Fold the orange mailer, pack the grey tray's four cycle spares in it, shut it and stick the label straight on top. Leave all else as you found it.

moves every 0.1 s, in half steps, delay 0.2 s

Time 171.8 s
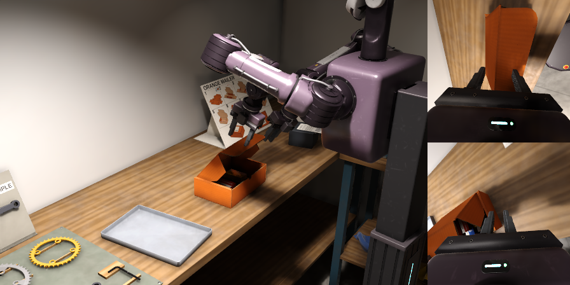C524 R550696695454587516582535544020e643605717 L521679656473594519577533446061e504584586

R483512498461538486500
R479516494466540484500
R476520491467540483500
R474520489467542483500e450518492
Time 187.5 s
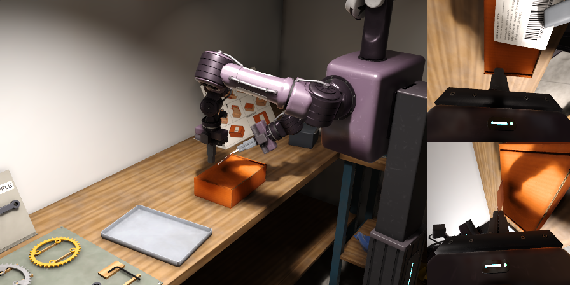C524 R522692664417554515547582467000e632635712 L497699651500600500583500443000e500595584

hold
R504514498 L512502514
R506530497 L521506531
R514538494 L524508539
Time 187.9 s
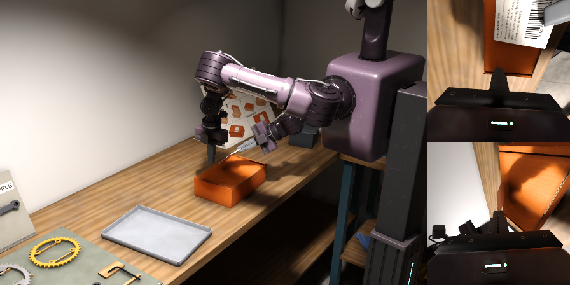C524 R522693664417554515547582467000e632635712 L498699652500600500582500443000e500595585

R521538489 L524508539
R521538487 L524506536
R517538488 L524506533
R512536490 L524510533
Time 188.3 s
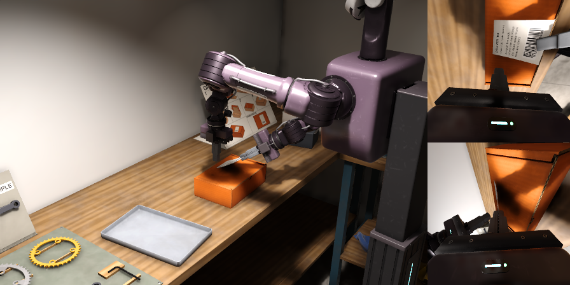C524 R525702662417554515547582467000e631638710 L503701661500600500582500443000e503598594

R510530493e489506495 L522516532
R506516497 L522524529
L522532526
L519534521
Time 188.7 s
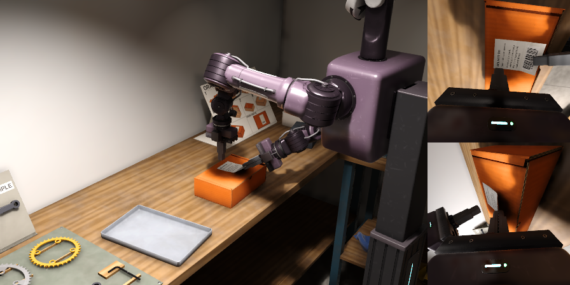C524 R527709661417554515547582467000e629639709 L507705668500600500583500443000e506602601

L516532515
L507528507e515516522
L503522500
L501508499
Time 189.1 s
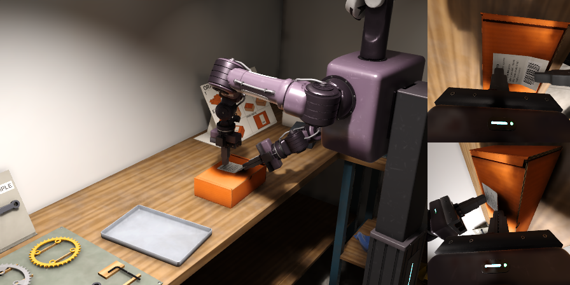C524 R527709661417554515547582467000e629640709 L510713672500600500583500444000e509606607

hold
hold
R503500497500500500510
R503500497500500500509
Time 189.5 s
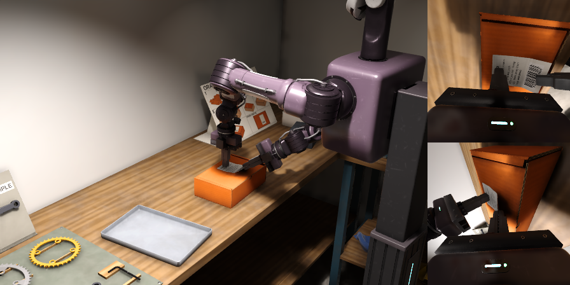C524 R527709661417554515547582467000e629640709 L510713672500600500583500444000e510606607

hold
hold
hold
hold
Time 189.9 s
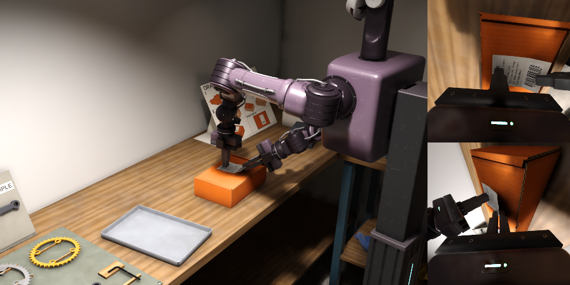C524 R527709661417554515547582467010e629640709 L510713672500600500583500444000e510606607

R511496502
R530492506
R543490513
R547490520
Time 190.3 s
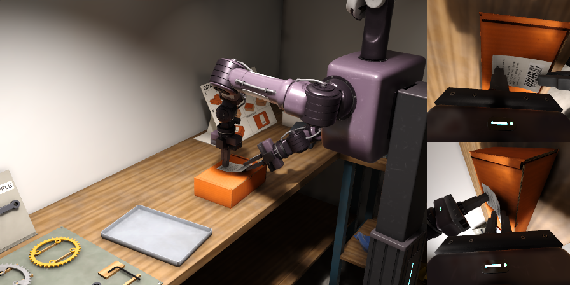C524 R530708661417554515547582467009e631639710 L510713672500600500583500444000e510606607

R545486534 L503502497
R543484554 L507490496
R543484562e582476512 L521486484
R543482562 L540488469
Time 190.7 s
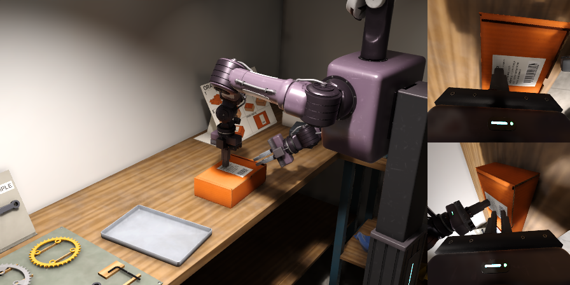C524 R540705670417554515547582467009e644634714 L511712672500600500582500443000e509606607

R540482562499500499500 L544500468
R527482561494502495500 L525514479
R513488556483504486500 L510518490
R501494548470506474500 L501510496
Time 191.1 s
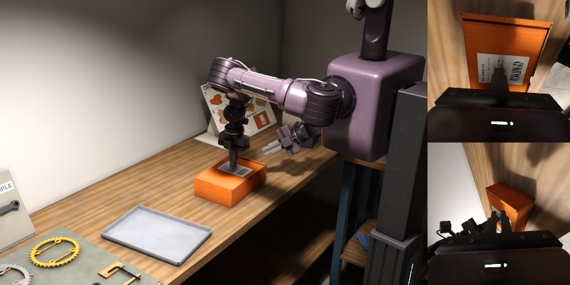C524 R548701684418556515548580465009e661627715 L518713667500600500583500444000e507605603

R499494545462508467500 L503500497
R496492545459510464500e469458509 L505490494
R497492538464510466500 L517484485
R498490526472508474500 L535486472
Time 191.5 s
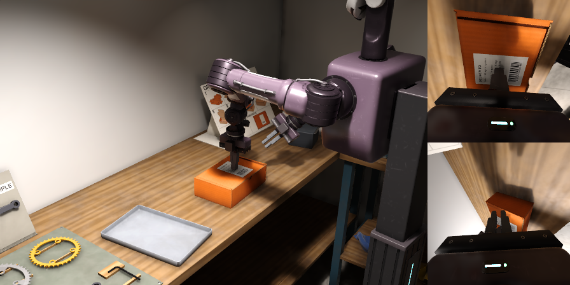C524 R548700695433574501561556443009e661617716 L519713667500600500583500443000e507605603

R500494511483506484500 L541500468
R500496503 L528514479
R501500499500500497500 L512520490
R500500500 L504512496
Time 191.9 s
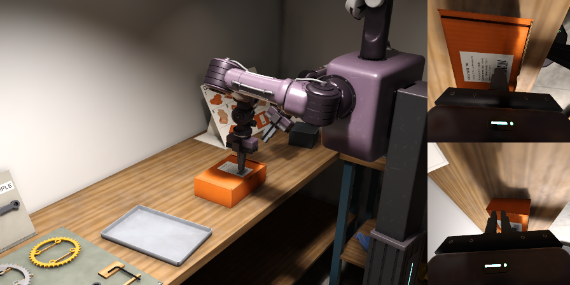C524 R548698699443582492564538434009e657614717 L526713662500600500582500443000e505605601

R499500499500500500500
hold
hold
hold
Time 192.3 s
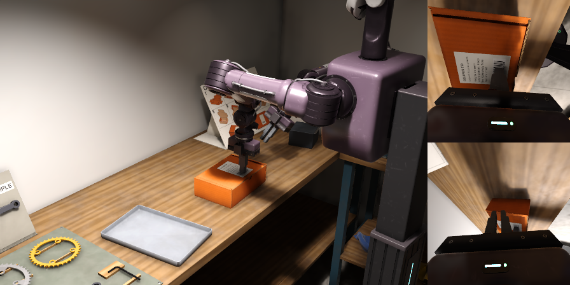C524 R548699699444582492565538434009e656614717 L526714662500600500583500444000e506606601

hold
hold
hold
R499498499
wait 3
R501496501503498491540 L501490499499500499540
R502490507505496480540 L500474494500500500540
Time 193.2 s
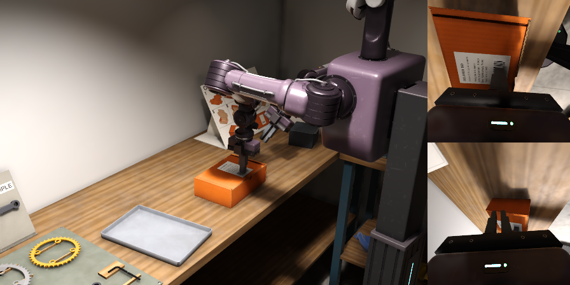C524 R547699699444582492565538434009e656614717 L526714662500600500583500444000e506606601

R500482514506492467540 L487458482501500501540e492470479
R503478520509490459540 L475450463501500501540
R503478514509492462540 L460454440503500503540
R503482508506496473539 L447462422503500506540
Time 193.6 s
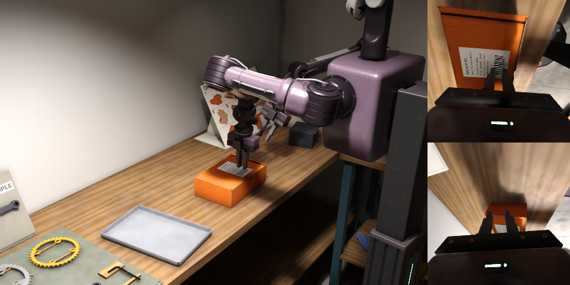C524 R548696703464593494575525439041e643608717 L524706658499600500583501444029e503600595

R503490503504498487500 L441468414504500507537e475476407
L442468415503500506500e480476402
L444466420503500506500e489482404
L444468420503500506500e494492398
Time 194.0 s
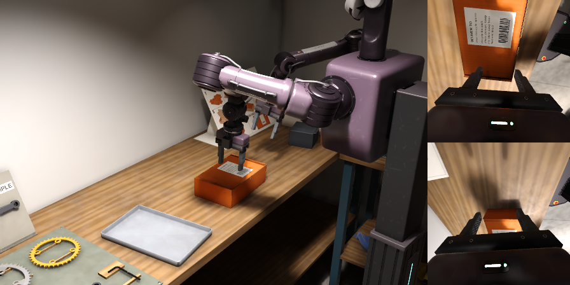C524 R548693704476597496579517441080e636605716 L510698640495600504582506444080e498594574

L442470418503500506500e501496397
L444470420503498506500
R501500499 L456474436503498506500
L470482456502500504500e507524443
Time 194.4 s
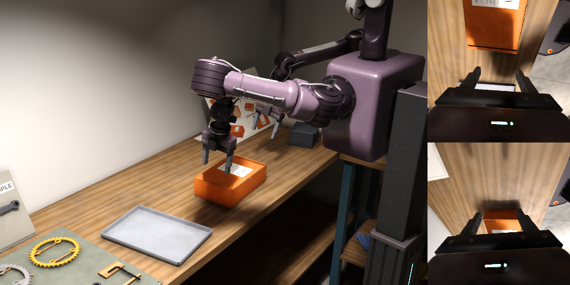C524 R548694705476597496579517441080e636605716 L497691622491599507582512444080e498593550

L485490478
hold
L501498501
hold
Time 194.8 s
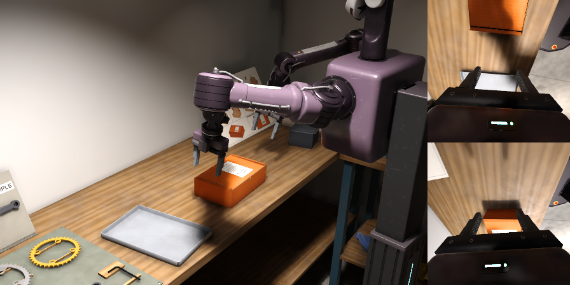C524 R548694704476597496579517441080e636605716 L493689616489599508582513444080e499597541

hold
hold
hold
R506498500
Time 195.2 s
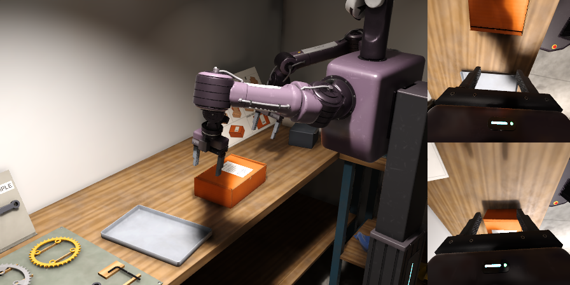C524 R548694705476597496579517441080e636605716 L493689616489599507582513444080e499597541

hold
hold
hold
hold
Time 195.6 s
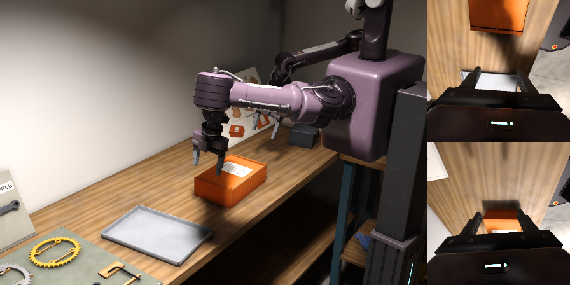C524 R548694705476597496579517441080e636605716 L493689616489599507582513444080e499597541

hold
hold
hold
hold
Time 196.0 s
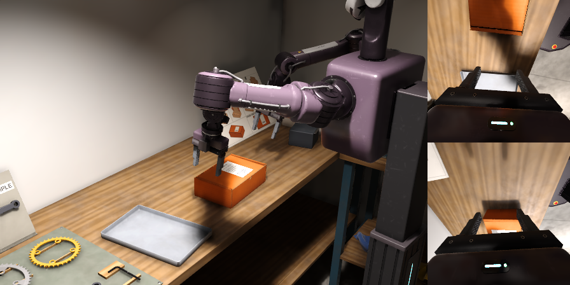C524 R548694705476597496579517441080e636605716 L493689616489599507582513444080e499597541

hold
hold
hold
hold
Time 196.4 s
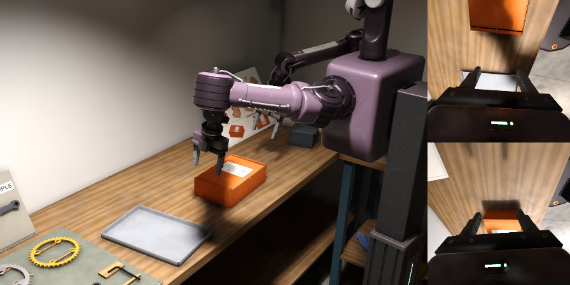C524 R548694705476597496579517441080e636605716 L493689616489599507582513444080e499597541

done
